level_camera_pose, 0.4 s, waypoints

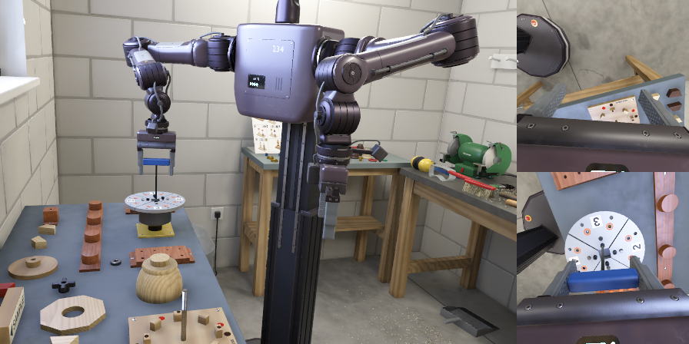R -286 347 1305, 0 100 0, -99 0 -16, 79. L 154 299 823, 0 100 -1, -6 -1 -100, 110. Base. Camera 552, 2 25 97, 100 -7 0
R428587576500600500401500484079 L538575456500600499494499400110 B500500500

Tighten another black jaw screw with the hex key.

R429587576499600500447500415069
